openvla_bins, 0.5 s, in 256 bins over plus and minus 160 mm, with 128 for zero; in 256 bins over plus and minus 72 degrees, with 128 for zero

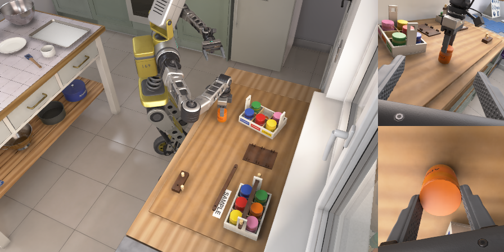R 184 -83 1756, 4 68 74, 21 -73 66, 50. L 155 -404 1884, 20 82 -53, -98 18 -10, 90. Base. Camera 1328, -4 -67 -74

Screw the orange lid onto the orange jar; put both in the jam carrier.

128 129 127 132 194 200 92 128 128 128 128 128 128 210 128 128 128
